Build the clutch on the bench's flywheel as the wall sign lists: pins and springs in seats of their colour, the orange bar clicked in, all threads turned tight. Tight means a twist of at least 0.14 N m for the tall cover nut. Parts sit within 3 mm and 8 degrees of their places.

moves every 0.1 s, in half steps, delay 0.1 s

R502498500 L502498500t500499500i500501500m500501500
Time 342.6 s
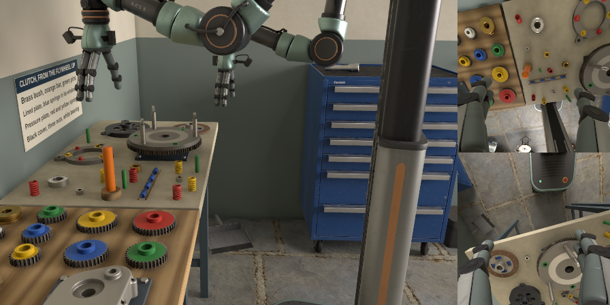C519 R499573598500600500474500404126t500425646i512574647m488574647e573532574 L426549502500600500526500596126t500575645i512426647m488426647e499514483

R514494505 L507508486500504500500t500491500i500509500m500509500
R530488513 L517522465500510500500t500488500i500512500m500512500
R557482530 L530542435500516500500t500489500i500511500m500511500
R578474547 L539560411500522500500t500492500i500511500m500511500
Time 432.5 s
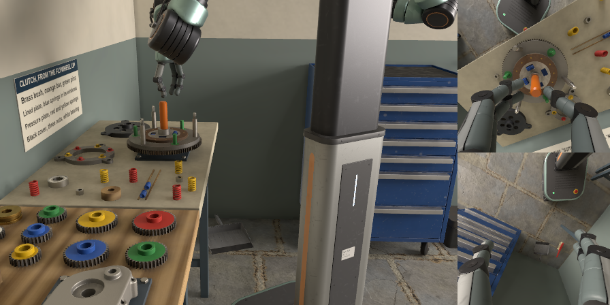C519 R603558652500600500412500453126t500425646i512574647m488574647e668503607 L455564579500600500447500415031t500525646i512477647m488477647e469519501

B496502500
B486508500
B473516499
B461523499
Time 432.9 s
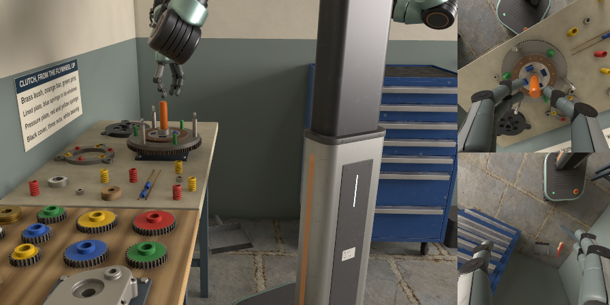C519 R603559651500600500412500453126t500425646i512574647m488574647e668503605 L455565577500600500447499415031t500525646i512477647m488477647e469519499

B452528499
B449530499
B454527498
B464521499
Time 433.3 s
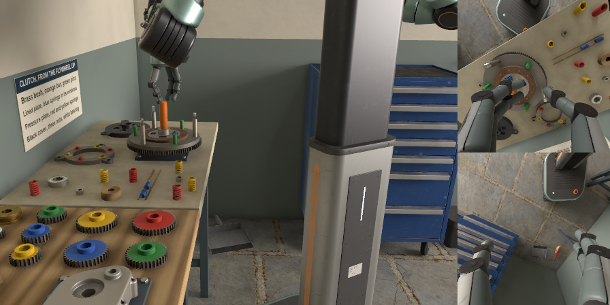C519 R602558628500600500412500453126t500425646i512574647m488574647e668502583 L454565555500600500446500416031t500525646i512477647m488477647e468518477

L501500514 B477513500
hold
hold
hold
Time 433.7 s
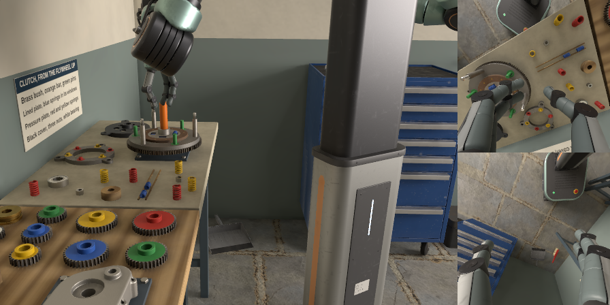C519 R602558614500600501411501454126t500425646i512574647m488574647e667503570 L453564541500600501446501416031t500525646i512477647m488477647e468519466

hold
hold
hold
hold
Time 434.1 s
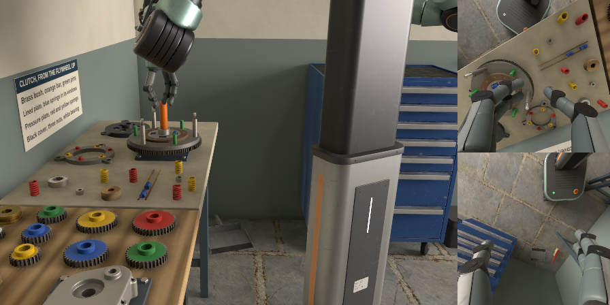C519 R602559617500600500411500454126t500425646i512574647m488574647e667503571 L454565544500600500446500416031t500525646i512477647m488477647e468519466

hold
hold
hold
L500502496
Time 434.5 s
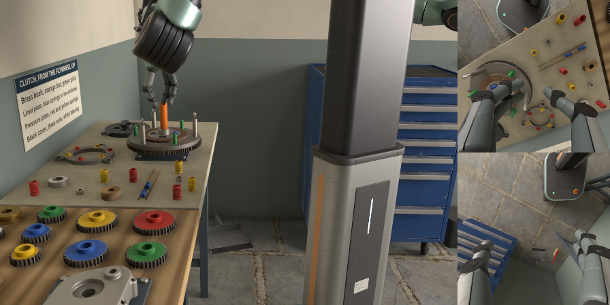C519 R602558616500600500411500454126t500425646i512574647m488574647e667503571 L454565543500600500446500416031t500525646i512477647m488477647e468519466

L499512480500498500500
L497528460500496500500
L494550434502492500500
L493566416502490498500
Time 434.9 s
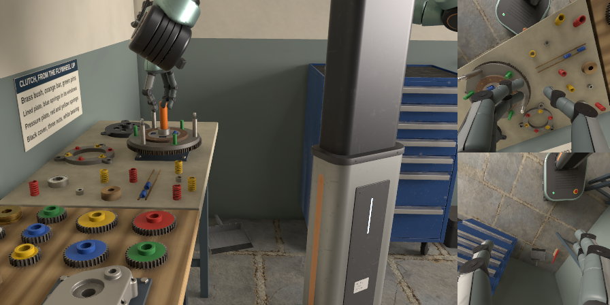C519 R602558616500600500411500454126t500425646i512574647m488574647e667503571 L453568540500600500448500415031t500525646i512477647m488477647e466516462

L493576406502488498500
L490576404504488498500
L490576404504488500500
L493576406502488500500
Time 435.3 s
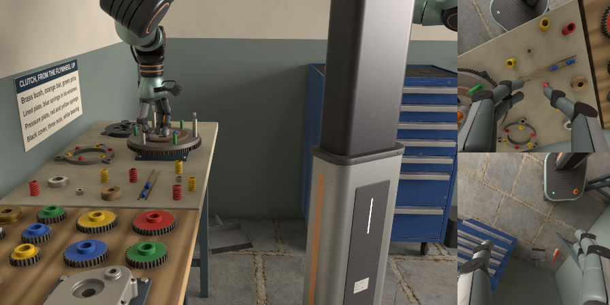C519 R602558616500600500411500454126t500425646i512574647m488574647e667503571 L452583521501600501455501411031t500525646i512477647m488477647e459498446

L493576406502488500500
L493570412502490500500
L493556430502492500500
L496538452500494500500
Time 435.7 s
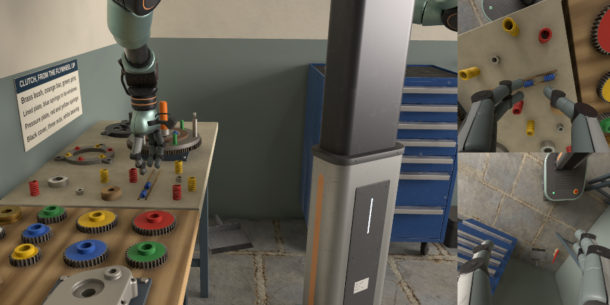C519 R602558616500600500411500454126t500425646i512574647m488574647e667503571 L450599502501600503462503407031t500525646i512477647m488477647e461491439

L499518476
L502504492
L500500498500500500500
hold
